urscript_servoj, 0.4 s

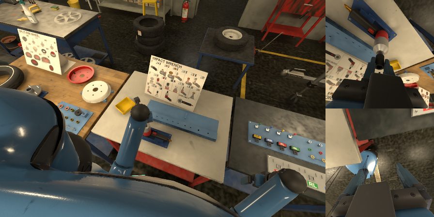R joints 36 -12 124 0 -112 -36, 292 -366 976, 0 0 -100, 0 -100 0, 94. L joints -2 -10 133 -11 -105 -154, 402 255 1043, 31 17 -94, -49 87 0, 26. Torso joints 809. Base. Camera 90 35 1723, 52 18 -83, 34 -94 1
servoj([0.6309, -0.2150, 2.1688, 0.0030, -1.9593, -0.6297]) # right
rq_move(0) # right
servoj([-0.0305, -0.1781, 2.3254, -0.1965, -1.8359, -2.6837]) # left
rq_move(184) # left
set_torso([0.809])
set_base([0.000, 0.000, 0.0000])

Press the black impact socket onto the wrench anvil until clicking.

servoj([0.6290, -0.2138, 2.1676, 0.0025, -1.9598, -0.6280]) # right
servoj([-0.0332, -0.1925, 2.2985, -0.1956, -1.7968, -2.6733]) # left
rq_move(255) # left
set_base([0.000, 0.000, -0.0002])
